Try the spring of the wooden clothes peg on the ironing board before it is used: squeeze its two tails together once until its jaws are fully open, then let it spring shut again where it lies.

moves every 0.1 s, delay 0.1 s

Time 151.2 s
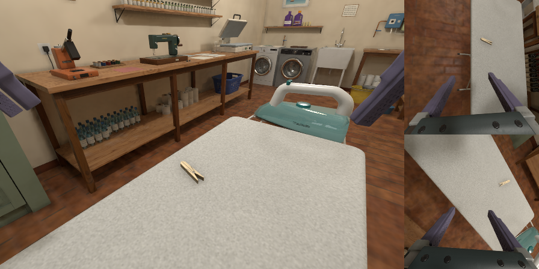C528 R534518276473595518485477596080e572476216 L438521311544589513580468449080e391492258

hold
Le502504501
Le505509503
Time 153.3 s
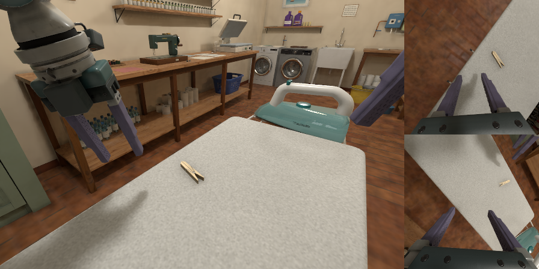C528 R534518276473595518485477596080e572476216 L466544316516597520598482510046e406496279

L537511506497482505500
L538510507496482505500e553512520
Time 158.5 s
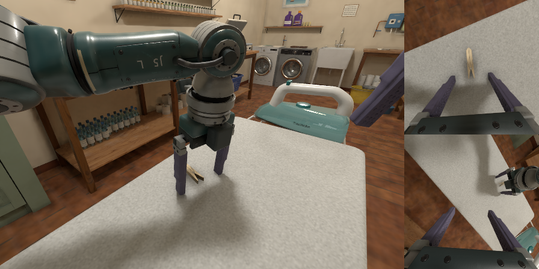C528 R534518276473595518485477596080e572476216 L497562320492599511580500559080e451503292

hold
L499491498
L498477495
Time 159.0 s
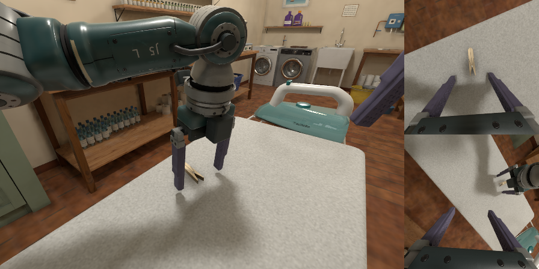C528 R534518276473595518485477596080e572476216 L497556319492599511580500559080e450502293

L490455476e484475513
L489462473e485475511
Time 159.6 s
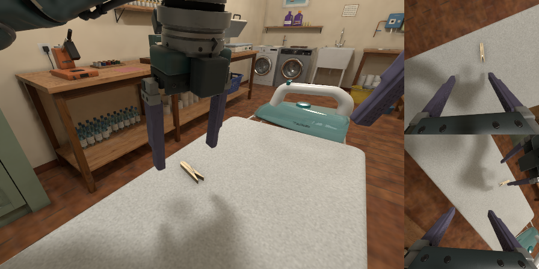C528 R534518276473594518485477596080e572476216 L492538308492599512581499559080e443491298

hold
L500501500
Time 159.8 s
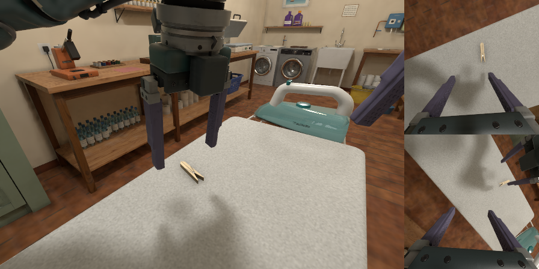C528 R534518276473595518485477596080e572476216 L492538308492599511580500559080e443491298

hold
hold
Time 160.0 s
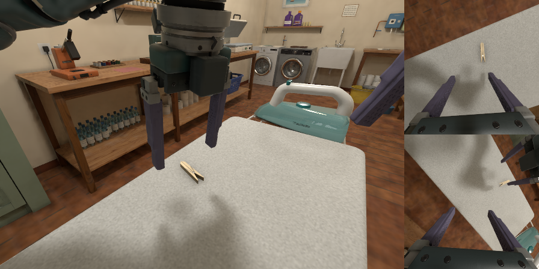C528 R534518276473595518485477596080e572476216 L492538308492599511580500559080e443491298

hold
hold
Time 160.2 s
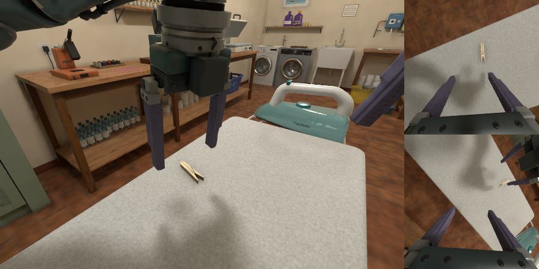C528 R534518276473595518485477596080e572476216 L492538308492599511580500559080e443491298

hold
hold
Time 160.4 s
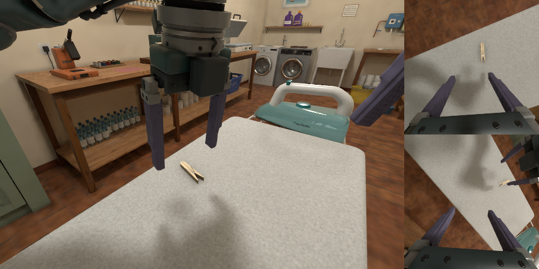C528 R534518276473595518485477596080e572476216 L492538308492599511580500559080e443491298

done
